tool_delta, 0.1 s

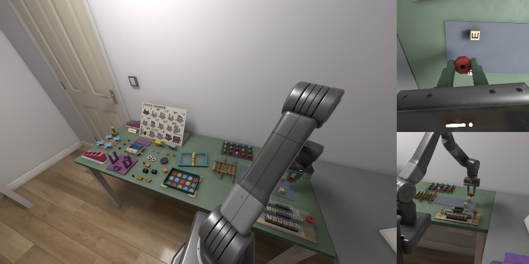R 512 652 429, 1 100 0, -95 0 30, 29. Base. Camera 751, 0 60 80, 100 0 0

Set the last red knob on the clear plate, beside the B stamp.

R536536499499500456471 B500500500
